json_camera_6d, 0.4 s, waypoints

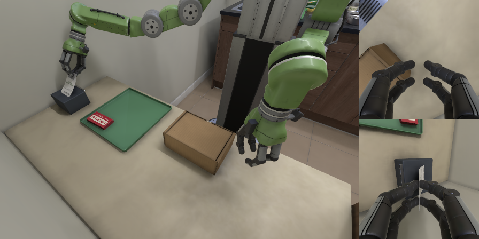R -505 -218 774, -32 92 25, -47 8 -88, 0, tips 19 -5 145, 18 6 146, -18 5 146, -18 -6 146. L 197 94 454, 0 72 69, 26 67 -70, 15, tips 18 16 147, 18 -15 146, -18 -16 147, -18 16 146. Base. Camera 542, -2 -70 -71
{"right": {"position": [-0.505, -0.218, 0.774], "rotation": [0.823, 0.395, -0.408, -0.472, 0.077, -0.878], "gripper": 0.000, "thumb": [0.019, -0.005, 0.145], "index": [0.018, 0.006, 0.146], "middle": [-0.018, 0.005, 0.146], "ring": [-0.018, -0.006, 0.146]}, "left": {"position": [0.197, 0.094, 0.454], "rotation": [0.966, -0.180, 0.184, 0.257, 0.666, -0.700], "gripper": 0.015, "thumb": [0.018, 0.016, 0.147], "index": [0.018, -0.015, 0.146], "middle": [-0.018, -0.016, 0.147], "ring": [-0.018, 0.016, 0.146]}, "base": [0.000, 0.000, 0.000]}

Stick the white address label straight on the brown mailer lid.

{"right": {"position": [-0.464, -0.222, 0.710], "rotation": [0.825, 0.392, -0.408, -0.472, 0.079, -0.878], "gripper": 0.000, "thumb": [0.019, 0.009, 0.138], "index": [0.018, -0.015, 0.134], "middle": [-0.018, -0.017, 0.133], "ring": [-0.018, 0.016, 0.133]}, "left": {"position": [0.198, 0.094, 0.454], "rotation": [0.966, -0.179, 0.188, 0.260, 0.669, -0.696], "gripper": 0.015, "thumb": [0.019, 0.016, 0.147], "index": [0.018, -0.016, 0.146], "middle": [-0.018, -0.016, 0.146], "ring": [-0.018, 0.016, 0.147]}, "base": [0.000, 0.000, 0.000]}
